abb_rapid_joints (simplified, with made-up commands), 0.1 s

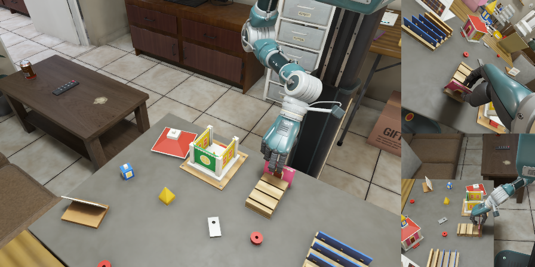R joints -9 18 -59 114 -27 -69 52, 273 66 821, 0 1 -100, 97 24 0, 16, tips 15 31 124, 23 62 126, 6 62 125, -10 40 67, -21 39 60. Torso joints 840. Base. Camera 782 314 1425, -48 -55 -68, -75 67 -1
MoveAbsJ [-9.1,17.9,-59.1,113.7,-27.1,-68.8,51.7], v10, fine, tool0;
g_MoveTo 16.3;
Set_thumb [15.1,31.0,124.2];
Set_index [23.0,62.2,125.8];
Set_middle [6.1,62.4,125.1];
Set_ring [-9.7,40.1,66.6];
Set_little [-21.1,39.2,59.9];
Set_torso [840.1];
Set_base [0.0,0.0,0.0];

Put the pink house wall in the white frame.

MoveAbsJ [-9.0,17.9,-59.1,113.7,-27.0,-68.8,51.7], v10, fine, tool0;
g_MoveTo 15.2;
Set_thumb [15.1,33.9,124.2];
Set_index [22.0,60.7,125.8];
Set_middle [5.1,60.4,125.1];
Set_ring [-9.8,40.3,66.8];
Set_little [-20.5,39.3,59.5];
